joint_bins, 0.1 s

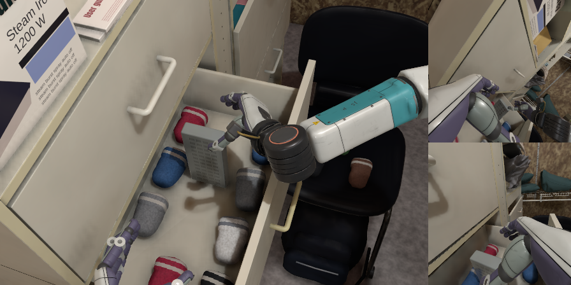R joints 104 46 -100 120 34 -84 150, 607 -142 242, 64 36 -68, 56 -83 9, 93, tips 15 -8 122, 21 101 120, 4 103 123, -12 103 120, -28 100 99. L joints 22 42 6 137 76 -57 78, 440 122 337, 9 -98 -17, -100 -8 -5, 93, tips 15 10 122, 21 -103 119, 4 -105 123, -13 -106 119, -28 -101 98. Torso joints 394. Camera 170 184 970, 46 -32 -83, -66 -75 -8

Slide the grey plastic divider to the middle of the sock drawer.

124 123 127 121 127 131 126 210 128 131 128 128 126 128 128 125 128 128 125 128 128 126 129 128 128 128 128 128 128 128 255 128 128 128 128 128 128 128 128 128 128 128 128 128 128 128 128
